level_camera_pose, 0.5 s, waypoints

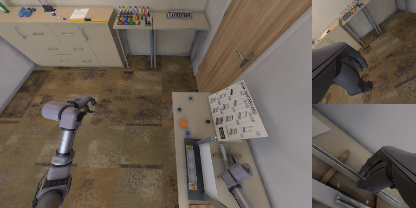R 569 852 -57, 7 100 0, 100 -7 -2, 9, tips 15 34 125, 21 58 126, 5 58 126, -11 40 66, -27 38 59. L -401 599 278, 0 100 1, 0 1 -100, 33, tips 15 -22 124, 23 -71 126, 5 -71 126, -11 -40 66, -27 -38 59. Base. Head 0 63. Camera 885, 0 89 45, 100 0 0
R642713236507600500600493498009t500500500i500500500m500500500r500500500l500500500 L400650319500600501500501400033t500500500i500500500m500500500r500500500l500500500 B500500500 E500500

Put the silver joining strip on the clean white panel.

R642712236507600500600493498000t503530486i499484493m500488493r500500495l500500497 L400650319500600501500501400034t500501500i500501500
